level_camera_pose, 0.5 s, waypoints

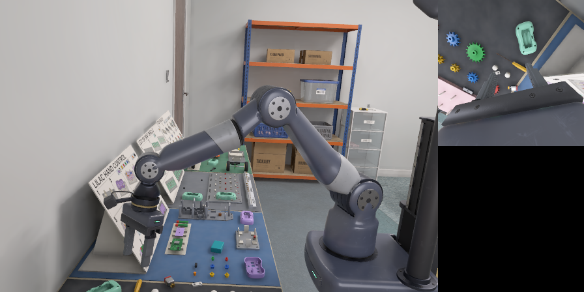R -184 477 767, -13 98 -15, -73 1 68, 64. Base. Camera 582, 1 24 97, 100 -4 0
R454619442487598485427501568064 B500500500

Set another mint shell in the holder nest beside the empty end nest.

R439628441487598485427500568064
